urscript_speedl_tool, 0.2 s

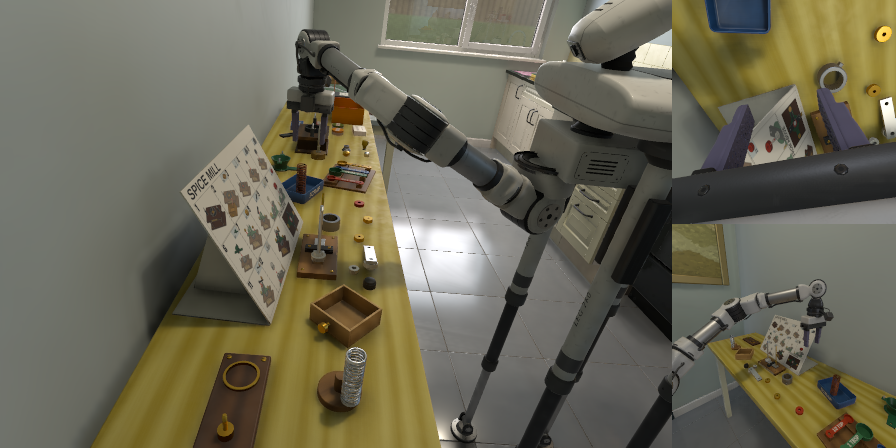R -45 322 1055, 0 100 1, 99 0 -16, 60. Camera 1402, 4 48 88, 100 -8 0

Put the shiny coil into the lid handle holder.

speedl(in_tool([-0.222, 0.072, 0.002, 0.00, 0.00, 0.00]), a=5)
rq_move(116)
